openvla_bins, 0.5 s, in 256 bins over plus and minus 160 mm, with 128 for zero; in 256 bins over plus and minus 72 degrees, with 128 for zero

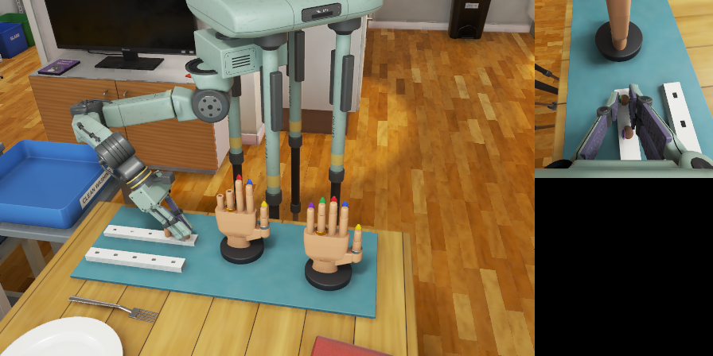R -206 122 1201, 59 75 28, -32 54 -78, 16. Base. Camera 1622, -3 -83 -55

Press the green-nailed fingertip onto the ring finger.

137 90 99 128 128 128 0 128 128 128
